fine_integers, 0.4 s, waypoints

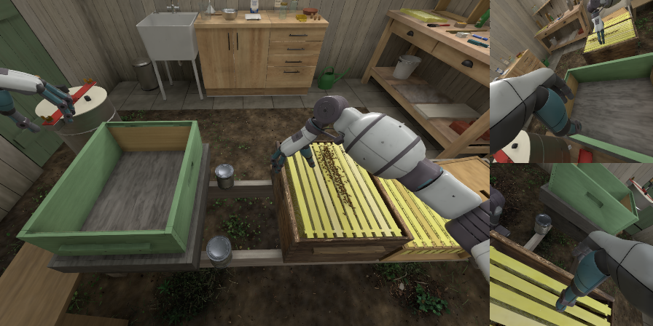R 690 -191 845, 0 -19 -98, -2 98 -19, 112, tips 22 -10 153, 28 125 155, 5 120 155. L 653 550 1086, 1 0 -100, -58 81 -1, 58, tips 22 -18 153, 30 -97 155, 6 -97 154. Base. Head 0 49. Camera 203 0 1419, 66 0 -75, 0 -100 0
68982,-19123,84494,-315,31256,-3029,11209,2173,-1005,15302,2784,12489,15493,536,11998,15490,65294,55038,108559,-9597,29859,-92,5835,2151,-1845,15298,2965,-9728,15473,600,-9711,15445,0,0,0,-2,8506

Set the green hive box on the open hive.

68982,-18721,84901,-314,31255,-3028,11449,2133,-903,15308,3034,12497,15500,585,12307,15433,65292,55138,108460,-9466,29901,-94,5838,2170,-1839,15295,2967,-9735,15471,596,-9705,15449,2,-12,-3,-5,8507
